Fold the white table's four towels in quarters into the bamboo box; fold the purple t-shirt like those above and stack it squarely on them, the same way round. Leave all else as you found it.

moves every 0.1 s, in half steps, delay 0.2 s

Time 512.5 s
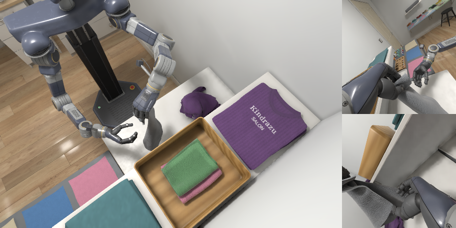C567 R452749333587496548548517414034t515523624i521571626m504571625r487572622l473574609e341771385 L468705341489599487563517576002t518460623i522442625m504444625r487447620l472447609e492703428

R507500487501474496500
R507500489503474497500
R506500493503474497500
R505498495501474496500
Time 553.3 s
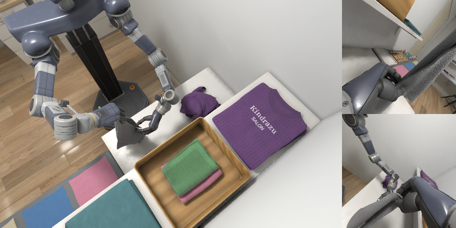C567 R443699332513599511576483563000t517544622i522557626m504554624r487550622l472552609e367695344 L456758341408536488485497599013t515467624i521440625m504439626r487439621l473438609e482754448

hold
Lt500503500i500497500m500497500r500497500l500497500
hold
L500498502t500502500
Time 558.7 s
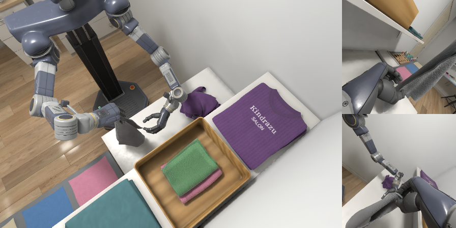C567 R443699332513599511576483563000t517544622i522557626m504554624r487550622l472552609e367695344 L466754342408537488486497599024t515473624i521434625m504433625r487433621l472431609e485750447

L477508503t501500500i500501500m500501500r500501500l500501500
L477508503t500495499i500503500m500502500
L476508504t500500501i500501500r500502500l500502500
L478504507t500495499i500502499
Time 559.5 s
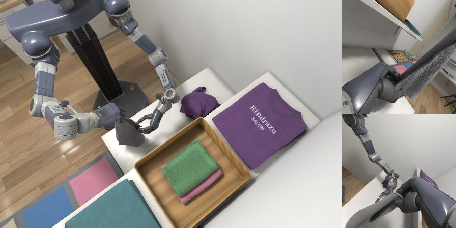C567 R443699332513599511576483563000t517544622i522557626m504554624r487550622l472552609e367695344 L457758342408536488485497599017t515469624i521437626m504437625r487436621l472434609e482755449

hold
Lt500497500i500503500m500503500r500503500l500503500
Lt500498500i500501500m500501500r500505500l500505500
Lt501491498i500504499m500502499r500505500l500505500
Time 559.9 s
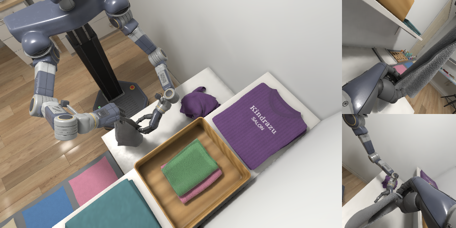C567 R443699332513599511576483563000t517544622i522557626m504554624r487550622l472552609e367695344 L457758342408536488485497599017t515469624i521437625m504437625r487437621l472434609e482755449

Lt500499500i500499500m500501500
Lt500493498i500503499m500502499r500503500l500503500
Lt499503501i500500501m500501501r500498500l500498500
Lt500498499i500501500m500501500r500501500l500501500
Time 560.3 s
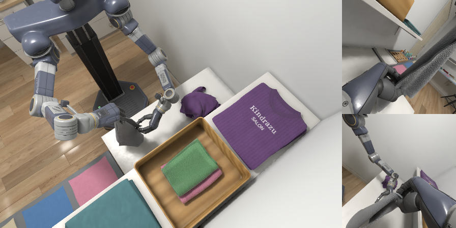C567 R443699332513599511576483563000t517544622i522557626m504554624r487550622l472552609e367695344 L457758342408536488485497599007t516462623i521440624m504440625r487442621l472440609e482755449

Lt501491497i500504499m500502499
Lt500501500i500499500m500501500r500502500l500503500
Lt500497500i500502500m500501500r500502500
L497498503t499506502i500498501m500498501
Lt500496499i500503499m500501499
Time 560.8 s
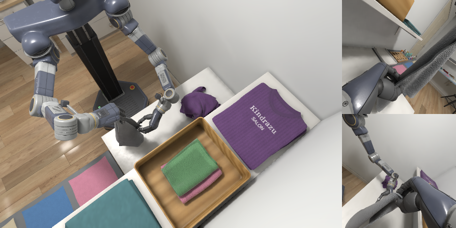C567 R443699332513599511576483563000t517544622i522557626m504554624r487550622l472552609e367695344 L457758342408536488485497599005t516461623i521440625m504441625r487443621l472441609e482755449

Lt501488496i500507498m500504499r500501500l500501500
Lt502483493i499509497m500506498
Lr500501500
Lt502486494i499508497r500501500l500501500
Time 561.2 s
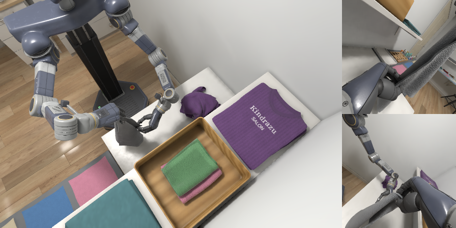C567 R443699332513599511576483563000t517544622i522557626m504554624r487550622l472552609e367695344 L456758343408537488485497599001t516459622i521442624m504442624r487444621l472442609e482755449

hold
Lr500501500l500501500
Li500509497
hold
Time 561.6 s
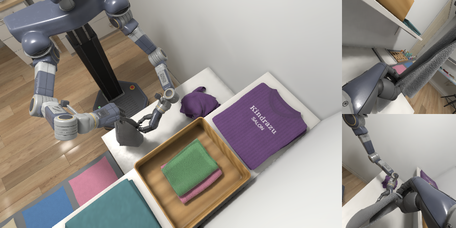C567 R443699332513599511576483563000t517544622i522557626m504554624r487550622l472552609e367695344 L457758343408536488485497599000t515458622i520442624m504443624r487445621l472443609e482755449

hold
Lt502486494
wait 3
R497500503500502500500 L501498504500500498500
R498500501500506498500 L505494505501500496500
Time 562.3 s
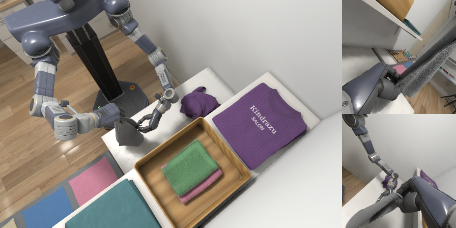C567 R443699332513599511576483563000t517544622i522557626m504554624r487550622l472552609e367695344 L457758343408536488485497599000t515458622i521442624m504443624r487446621l472444609e482755449

R498500500500510498500e486502497 L510490509500498492500
R498498500500514498500 L514486510499496487500
R498498500499520498500 L518482511499496485500
R498500500499522496500 L521480513498494483500
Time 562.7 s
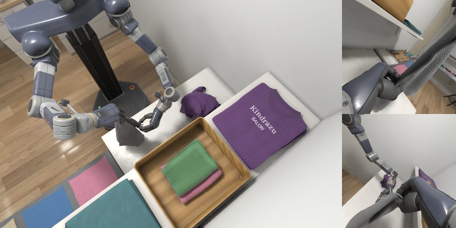C567 R443699332514598510579482558000t517544622i522557626m504554624r487550622l472552609e365696344 L458757344410541487484497599000t515458622i521442624m504443624r487446621l472444609e483755450

R499502498501522496500 L521478513498494481500e522484512
R499502498501524496500 L522478512500496482500e525478508
R499502496499524496500 L522478512500496482500m501504498
R499502496499522496500 L520476511498496483500
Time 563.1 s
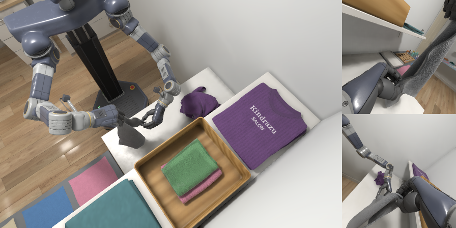C567 R443699331519598507588480542000t517544622i522557626m504554624r487550622l472552609e357700342 L464753346418554483480500598000t515458622i521442624m504443624r487446621l472444609e488751454

R499502496501522496500 L520476511498496483500
R499502496500524498500 L520476511500494484500
R499502496500524498500 L520474511498494481500
R499502496499522496500e480504499 L520472511498494481500
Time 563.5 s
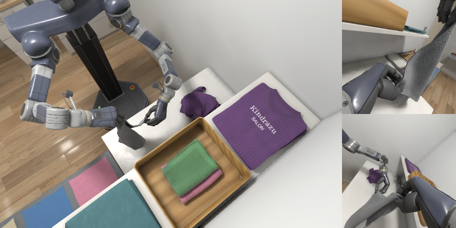C567 R444700329522597503594478525000t517544622i522557626m504555624r487550622l472552609e352703342 L469748348426564479476503597000t515458622i521442625m504443624r487446621l472444609e491748456

R499504494499522496500 L520472509498494481500
R500504492499522496500 L522472510499496479500
R498504491501522496500 L522472512499496479500
R500504492500524498500 L522470510499494479500
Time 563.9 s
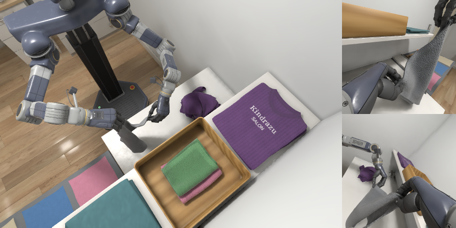C567 R444701327525597499596475511000t517544622i522557626m504555624r487550622l472552609e349704342 L474743350436573476473508596000t515458622i521442625m504443624r487446621l472444609e494745457

R500504490499524498500 L520468509499494479500
R500504490499522496500 L520468509499494479500
R500504492499522496500 L520468509499494479500e520466503
R500506492500524498500e487496501 L518466509499494479500
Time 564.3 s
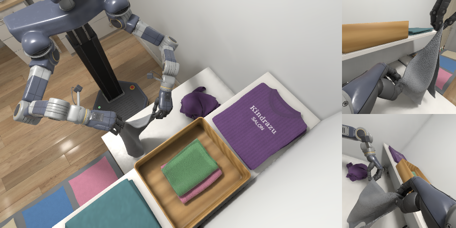C567 R444702324527596495596473494000t517544622i522557626m504555624r487550622l472552609e345705342 L480737351450582473471513595000t515458622i521442625m504443624r487446621l472444609e498739458

R498506489500524498500e487494501 L519466507499494479500
R500504492499522496500e494496501 L517466504499494479500
R500504492499522496500e494496501 L517466504499494479500
R500504492499522498500 L517464504499494479500
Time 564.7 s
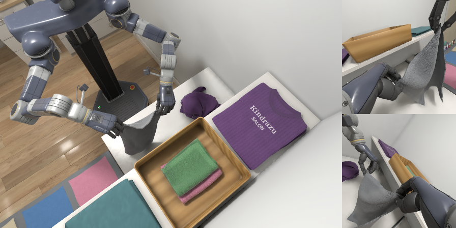C567 R445704321528596490592471475000t516544622i522557626m504555624r487550622l472552609e341705342 L486729352467590471468519593000t515458622i521442625m504443624r487446621l472444609e502730458

R500504492499522498500 L516462502499494479500
R499504494501520496500 L514460501499494479500
R499506494501520496500 L513462499499494477500
R499506494499520498500 L513462499499494477500
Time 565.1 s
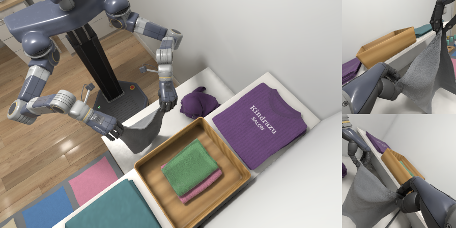C567 R445705319528595485587469462000t516544622i522557626m504555624r487550622l472552609e340704342 L490722353481593469467524592000t515458622i521442625m504443624r487446621l472444609e504725457

R499504494499520498500 L513460497499494477500
R499504494500520498500 L513458497499492479500
R501504496500520498500 L513462497498494481500e502462490
R501504496499516498500 L509468496498496483500e502464492
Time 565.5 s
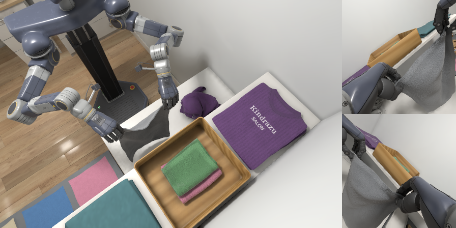C567 R445706317527594481579467449000t516544622i522557626m504556624r487550622l472552609e340703342 L494714352499595469468529590000t515457622i521442625m504443624r487446621l472444609e505717455

R499502498499510498500 L506476499499496487500e500476492
R498500500500506500500 L502484500500498492500
R498500501500504500500
hold
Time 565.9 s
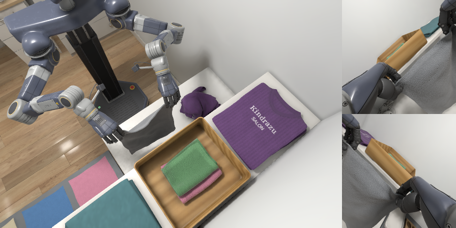C567 R446707315526594478573466440000t516544622i522557626m504556625r487550622l472552609e341703342 L496708351511594469468533589000t515457622i521442625m504443624r487446621l472444609e506709453

hold
hold
hold
hold
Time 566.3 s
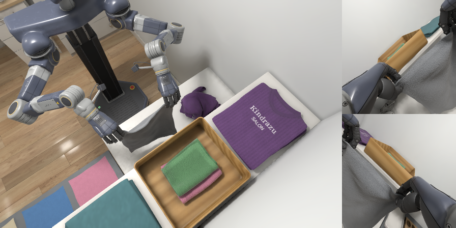C567 R446708316526594478572466440000t516544622i522557626m504556625r487550622l472552609e341703342 L496707351512594469468533589000t515457622i521442625m504443624r487446621l472444609e506709453

hold
hold
hold
hold
